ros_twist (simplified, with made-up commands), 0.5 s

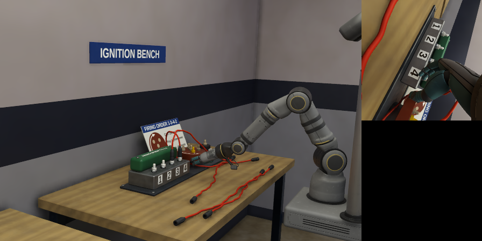R 599 49 74, 68 -52 -52, 61 79 1, 42, tips 13 12 104, 17 67 105, 3 67 105. Base. Camera -188 1631 556, 48 -86 -16, -87 -50 3

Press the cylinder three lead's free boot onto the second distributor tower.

twist: {linear: {x: -0.052, y: -0.209, z: -0.005}, angular: {x: 0.28, y: 0.23, z: -0.64}}
gripper: {position: 0.042}
thumb: {thumb_x: 0.000, thumb_y: 0.000, thumb_z: 0.000}
index: {index_x: 0.000, index_y: 0.000, index_z: 0.000}
middle: {middle_x: 0.000, middle_y: 0.000, middle_z: 0.000}
cmd_vel: {linear: {x: 0.000, y: 0.000}, angular: {z: 0.000}}
